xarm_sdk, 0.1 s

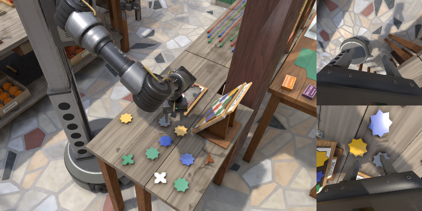R 420 -358 868, 0 0 -100, -100 7 0, 60. L 319 379 983, 0 -1 -100, 95 -30 0, 80. Base. Camera 192 -1136 1879, 13 65 -75, 98 -19 0
right.set_servo_cartesian([420.0, -358.1, 867.9, -179.9, 0.0, -94.1])
right.set_gripper_position(462)
left.set_servo_cartesian([319.0, 379.0, 983.2, -179.9, 0.4, 72.4])
left.set_gripper_position(616)
base.move(0.0, 0.0, 0.0)

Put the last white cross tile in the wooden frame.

right.set_servo_cartesian([395.8, -413.2, 867.8, -180.1, 0.0, -95.0])
left.set_servo_cartesian([318.9, 379.0, 983.4, -179.9, 0.3, 72.4])
